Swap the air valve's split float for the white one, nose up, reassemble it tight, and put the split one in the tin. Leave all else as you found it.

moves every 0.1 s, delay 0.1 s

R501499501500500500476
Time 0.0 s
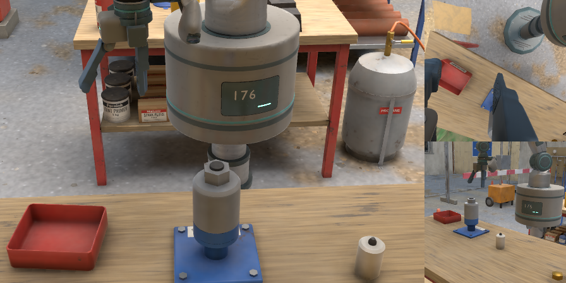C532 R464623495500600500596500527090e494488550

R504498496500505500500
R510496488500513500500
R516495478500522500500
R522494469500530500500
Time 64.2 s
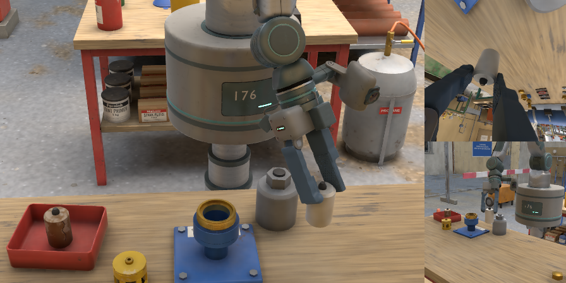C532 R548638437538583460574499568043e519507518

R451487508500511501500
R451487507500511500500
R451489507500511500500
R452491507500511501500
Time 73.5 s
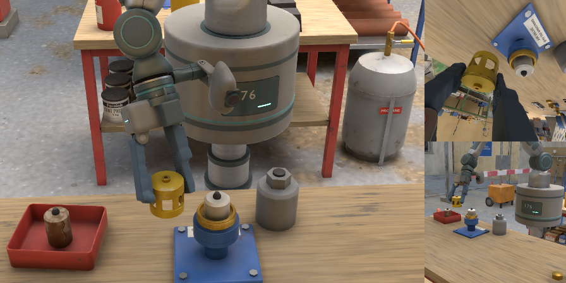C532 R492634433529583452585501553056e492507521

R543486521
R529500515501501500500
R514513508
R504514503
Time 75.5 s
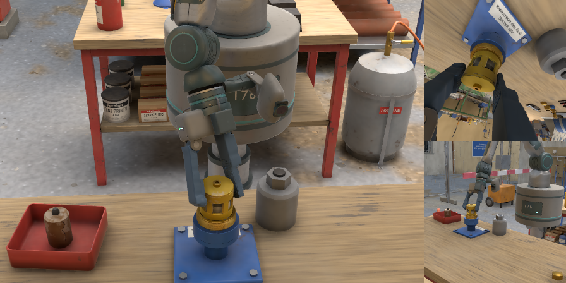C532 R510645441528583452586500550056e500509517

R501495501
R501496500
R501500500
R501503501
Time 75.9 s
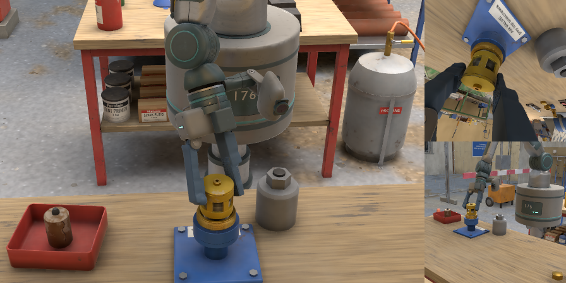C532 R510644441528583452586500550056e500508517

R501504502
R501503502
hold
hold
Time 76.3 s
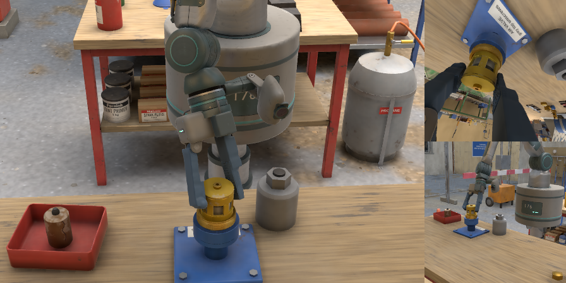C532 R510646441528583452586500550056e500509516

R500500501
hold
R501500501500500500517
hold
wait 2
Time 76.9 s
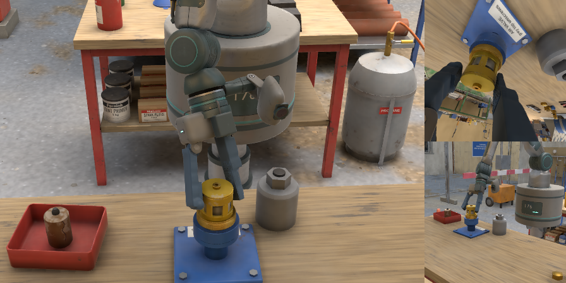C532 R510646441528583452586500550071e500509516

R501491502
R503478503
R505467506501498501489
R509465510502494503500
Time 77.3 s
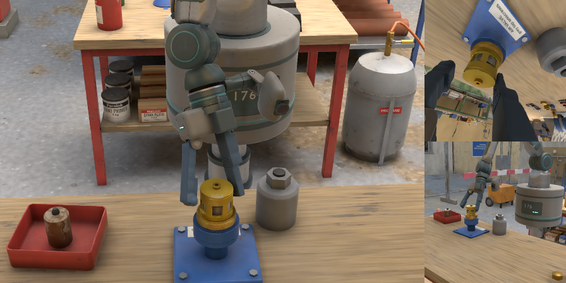C532 R510642441528583452586500550073e501507519

R512475515504489506500
R515491521506484509500
R517503525507481511500
R518508527507480511500
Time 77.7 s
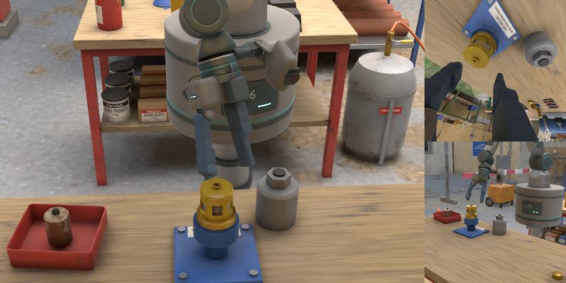C532 R515633447528588461578504563062e505499527

R518508527508480511500
R518508527508480511500
R517507526508480511500
R517507526508480511500
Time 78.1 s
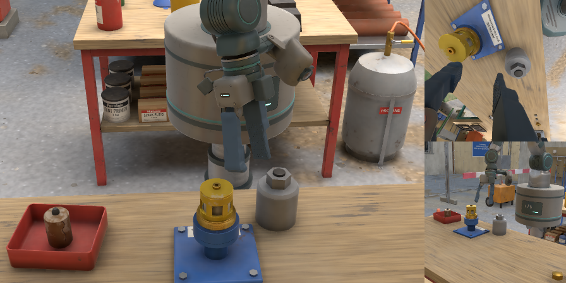C532 R522637458521595478555507583062e511498528

R516507526508480511500
R516507526508480511500
R514506523507482510500
R512505519506485508500
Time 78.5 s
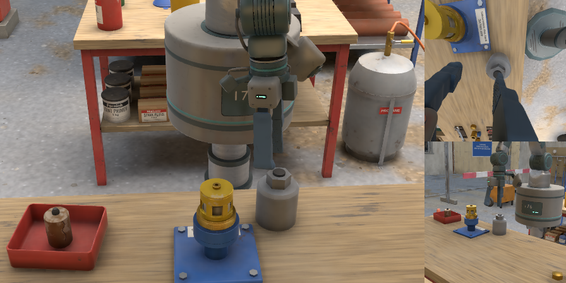C532 R529640469509599493528504596062e519498528

R508503514504489506500
R503500507502495503500
hold
hold
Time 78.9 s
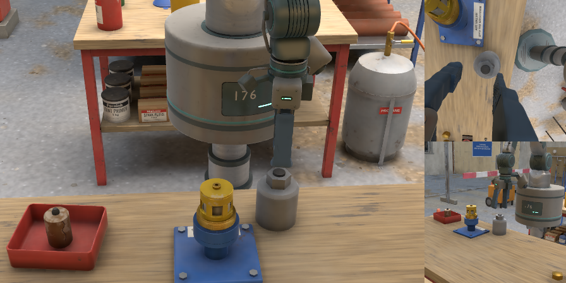C532 R532642475500600499512501599062e524499527

hold
hold
R500508501500500500492
R500517500
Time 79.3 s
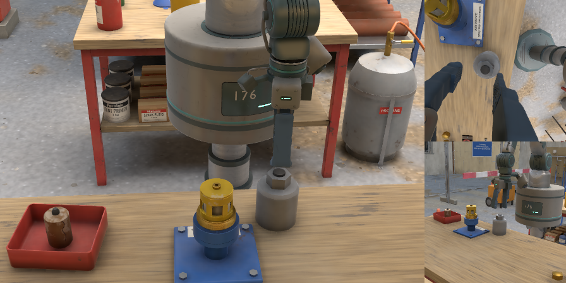C532 R532642475500600500512500599062e524499527

R500524500
R500524500
R499522501500499500500
R499516501
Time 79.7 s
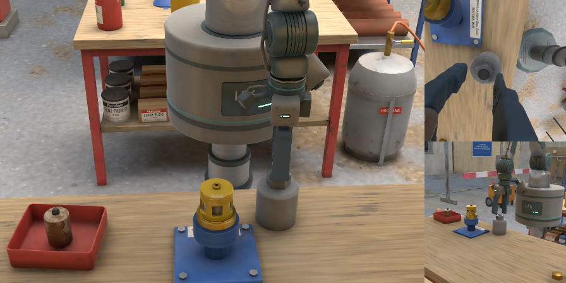C532 R532651474500600500512500599054e525505521

R499509499
R500502497
R500499498
hold
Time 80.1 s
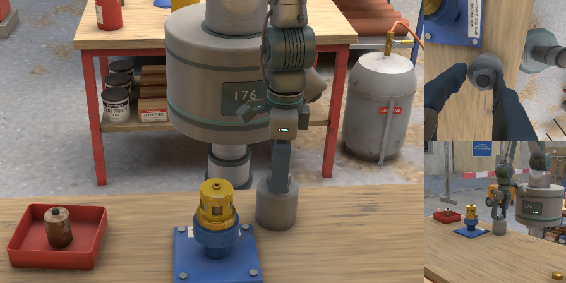C532 R532656473500600500511500599054e525508517

hold
R500499501500500500460
R500499501500500500460
R500499501500500500460
R500498501500500500460
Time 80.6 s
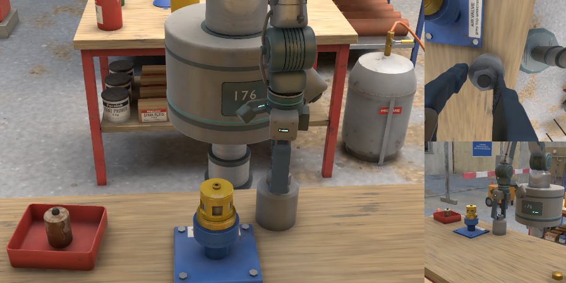C532 R532656473500600500511500599044e525508517

R500498501500500500460
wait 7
R499498501
hold
hold
R499493501
R499486501
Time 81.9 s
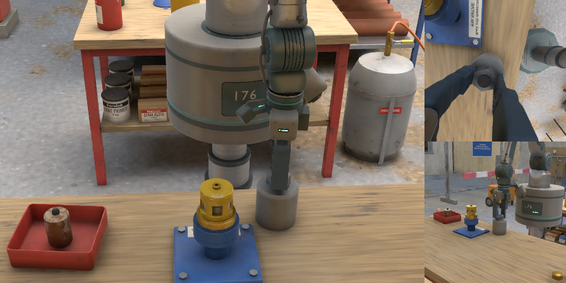C532 R532656473500600500511500599039e525508517

R499476500499497500500
R499467500498493500500
R497456499498489500500
R495451497499487500500
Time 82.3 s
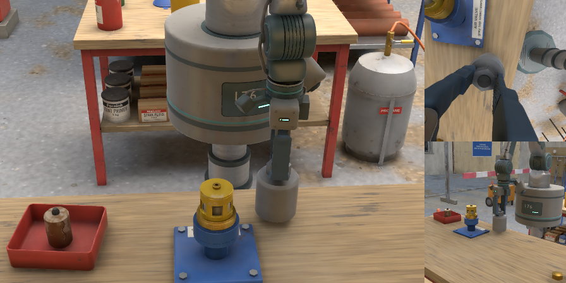C532 R531649473500600501506499600039e524503522

R491451494499485500500
R487453490499484500500
R482455485499483500500
R477458482499482500500
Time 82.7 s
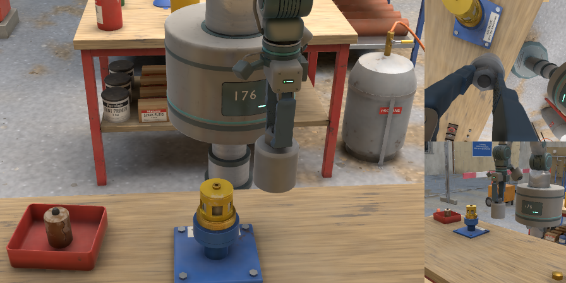C532 R527630471500600501484499599039e520495533

R471463477498480500500
R467467472498480500500
R463473469499480500500
R462478468499481500500
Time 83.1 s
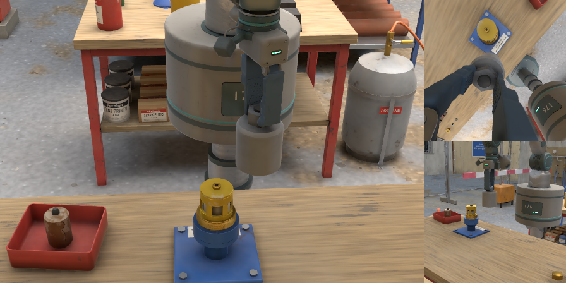C532 R516615461500600501457499590039e515493536

R463482468498481501500
R467486472498483501500
R479498483498489500500
R492509493498495500500
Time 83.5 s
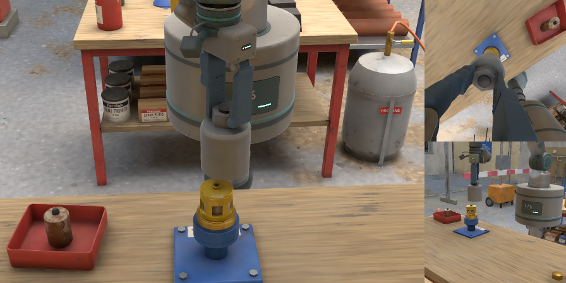C532 R500609447500600502433499575039e508498529

R500508500
R502500501
hold
hold
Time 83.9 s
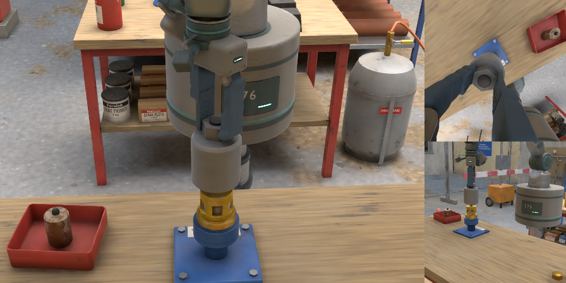C532 R498613445499600500430499572039e507500526

hold
R501495502499500499500
R501500502
R502508501
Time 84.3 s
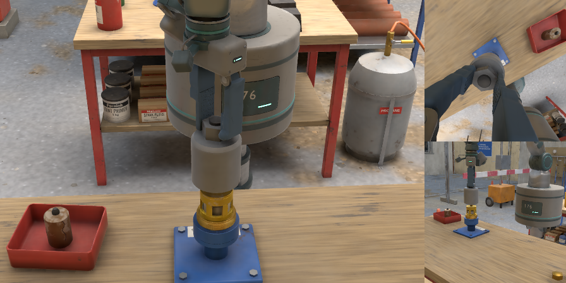C532 R498613445500600500430500572039e507500526

R502516501
R502519501
R501520502
R501520502
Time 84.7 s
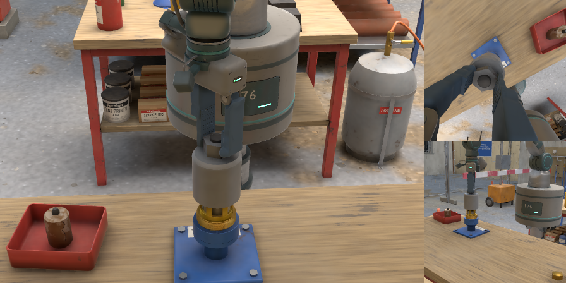C532 R498622445500600500430500572039e507502523

R501516502
R501510502
R501504501499502499500
R501502502499504499500
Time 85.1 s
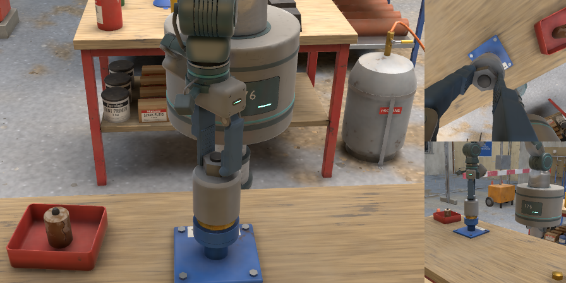C532 R498630445500600500430500572039e507506519

R502501502499508500500
R503499503500513500500
R503497503500515500500
R503498503500515499500
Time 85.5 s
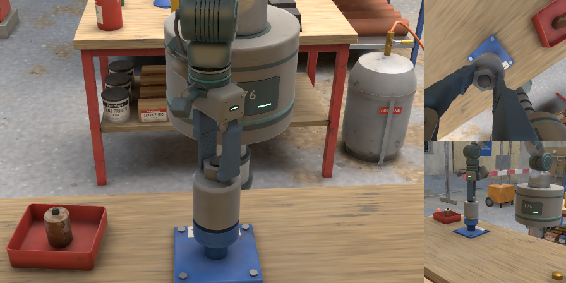C532 R499632445500600500442500581039e507507518

R503499503500511499500
hold
hold
hold
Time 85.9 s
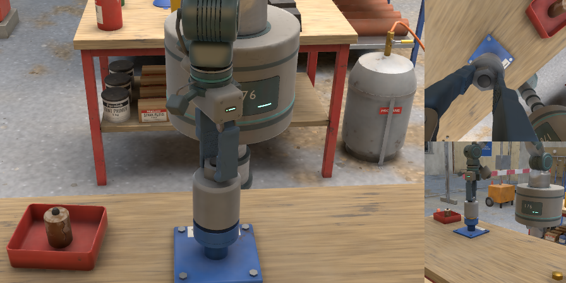C532 R499632446500600500453500588039e507506518

R502498502500512499500
R504498503500526499500
R507498502500541499500
R509498501500552499500
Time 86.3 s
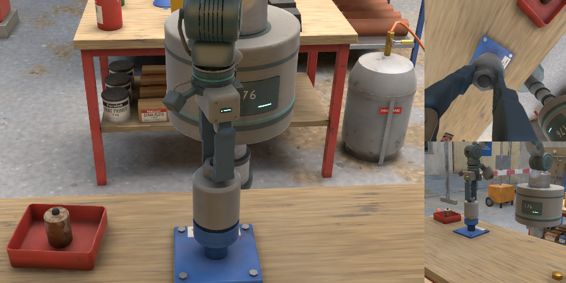C532 R500632446500600500477500597039e507506518

R510498500500557499500
R509498498500558499500
R508498496500558499500
R507497494500558499500
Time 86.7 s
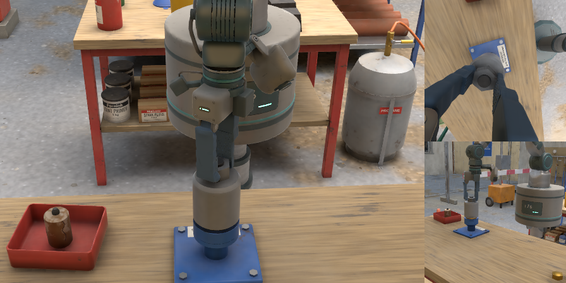C532 R504632445500600500557500582039e509506518

R505497493500559499500
R503497492500559499500
R501497491500558499500
R499497491500558499500
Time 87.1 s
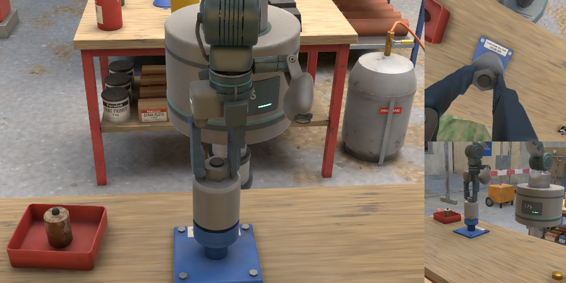C532 R506632442500600500600500509039e510508516

R497497492500559499500
R495497493500559499500
R493497494500558500500
R492497496500558500500
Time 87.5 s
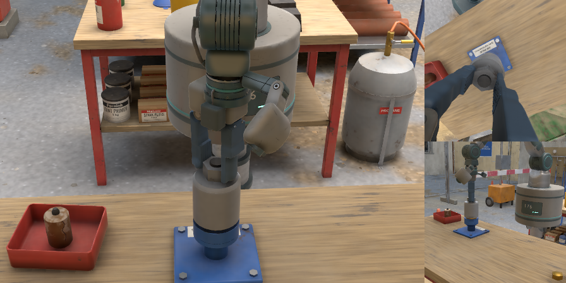C532 R505632438500600500570500429039e510510514

R491497498500558500500
R490497500500558500500
R490497502500559500500
R490497504500559500500
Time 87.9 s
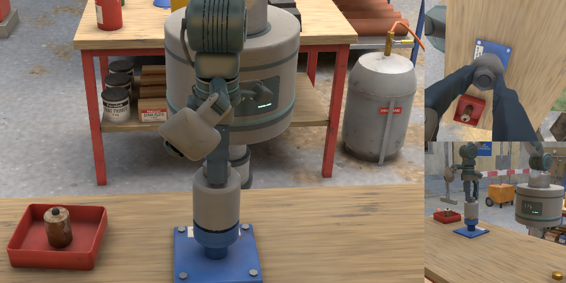C532 R501632436500600499491499400039e508511513

R491497506501558500500
R493496508501558500500
R494496509501558499500
R496499510501554500518
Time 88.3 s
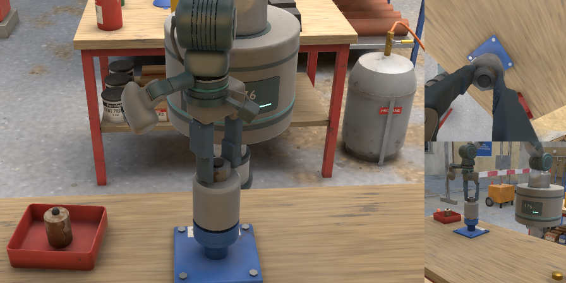C532 R497632439500600499418499443039e506510514

R498499507501534500500
hold
R500499501501501500500
hold
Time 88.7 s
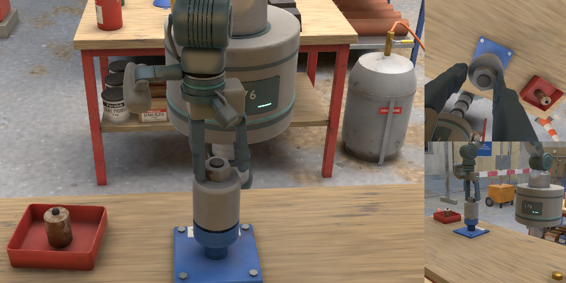C532 R496632440500600499402500481057e505509515

hold
R501498501500496500500
R500498496500476500500
R500498491500454500500
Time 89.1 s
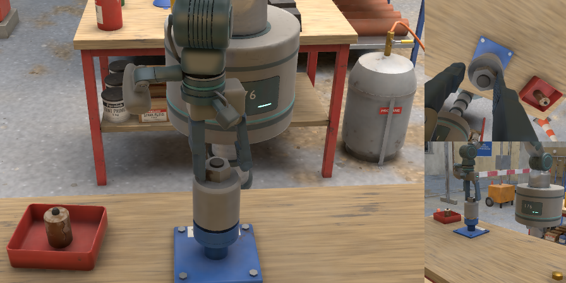C532 R496632440500600500403500475057e506510515

R504499490500443500500
R508498492500441500500
R512498495499441500500
R513498497499441499500
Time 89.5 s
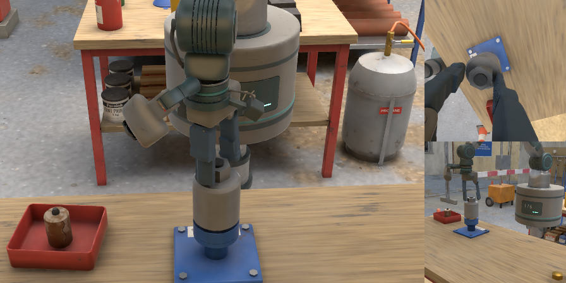C532 R498632436500600500453500412057e506512513

R514499500499441499500
R513499502500442500500
R513498505500442500500
R512498508499441500500
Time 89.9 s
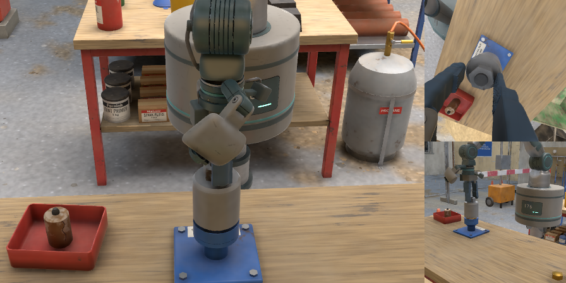C532 R504632435500600500538501407057e509512512

R510498511499441499500
R508498512500442499500
R505499513500442500500
R503499513500441500500
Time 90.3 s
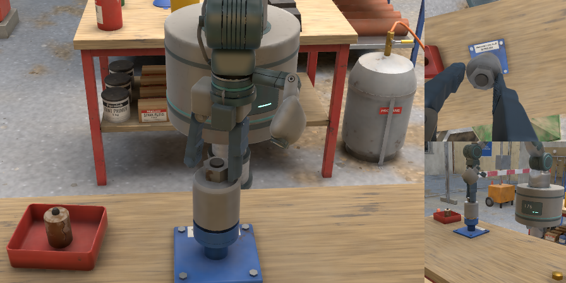C532 R507632440500600500595500469057e511510514

R500498514500441500500
R497498514500442500500
R494498513500442500500
R492498511500441500500
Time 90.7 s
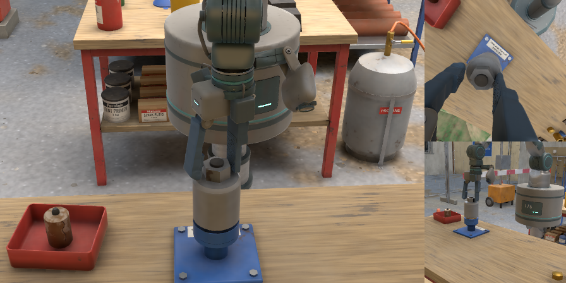C532 R507632445500600499585501553057e511507517

R491499509500441500500
R489499506500441500500
R488499504500441500500
R488499502500442500500
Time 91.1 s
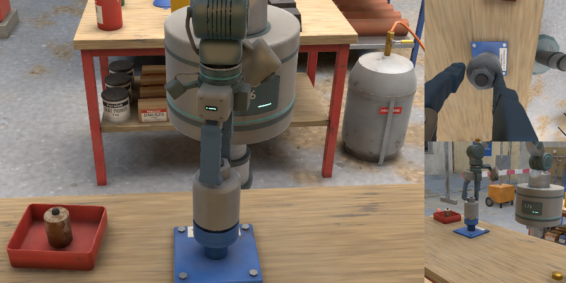C532 R502632448500600499513501599057e509505519

R488499499500442501500
R490499496500445501497
R496499495500465501500
R501499496500487500460
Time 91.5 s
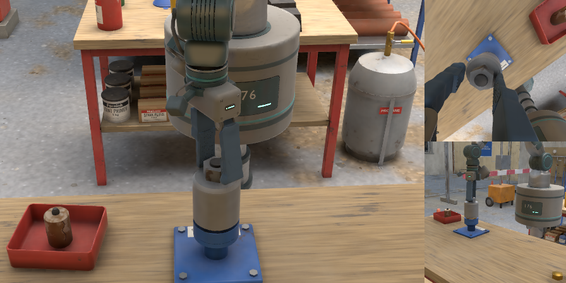C532 R497632446500600500438500578055e506506518

R503499498500498500460
R502498500500501501460
hold
hold
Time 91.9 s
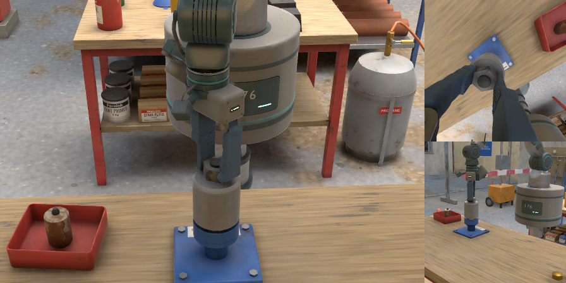C532 R498632445500600500434500575039e506507517

hold
R504499504500524500500
R508499505500548500500
R510499504500558500500
R511499502500558500500
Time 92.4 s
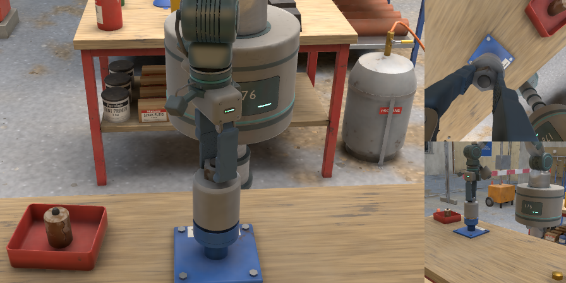C532 R500632446500600500464500593039e507507518

R510499500500559500500
R510499498500559500500
R509499495500558500500
R507499494500558500500
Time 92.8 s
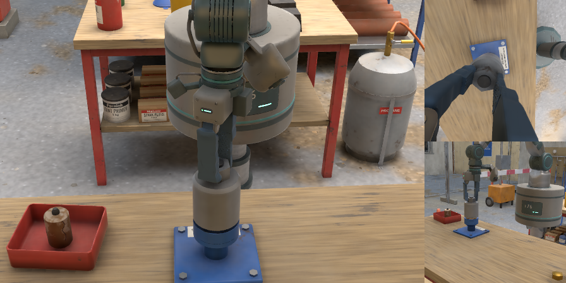C532 R504632446500600500549500587039e509506518

R506499492500558500500
R504499491500558500500
R501500491500558500500
R499500491500558500500
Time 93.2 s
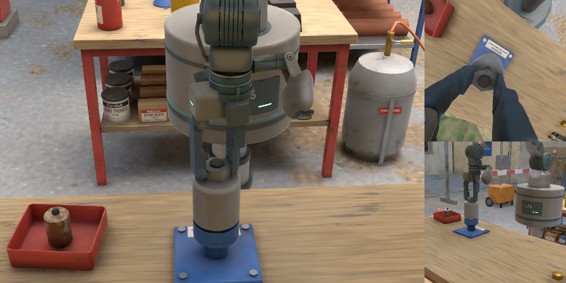C532 R506632443500600500598500519039e510508516

R497500491500559500500
R495500492500559500500
R493500493500558500500
R491500495500558500500
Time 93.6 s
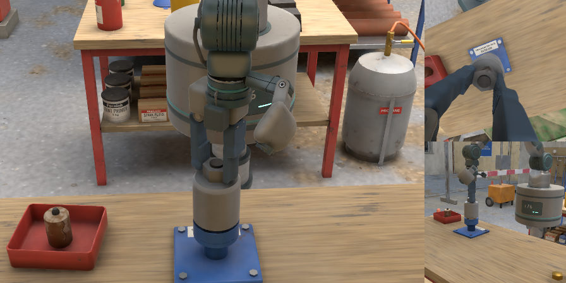C532 R505632438500600500578500437039e510511514

R490500497500558500500
R490500499500558501500
R489500502500558501500
R490500504500559501500
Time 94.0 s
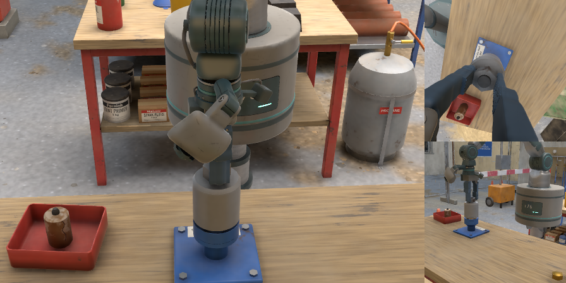C532 R502632436500600500502500400039e508512513

R491500506501559500500
R492500508501558500500
R494500510501558500500
R495499510501554500518
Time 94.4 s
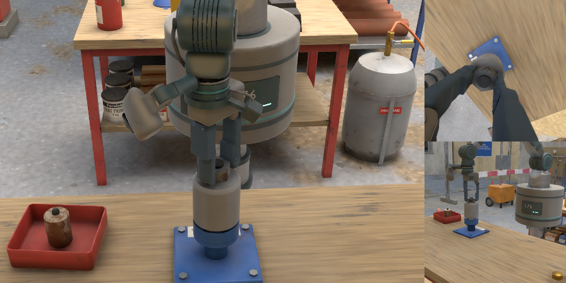C532 R498632438500600499425500434039e506511514

R498499507501534500500
R500499504501512500500
hold
R501498501500496500500
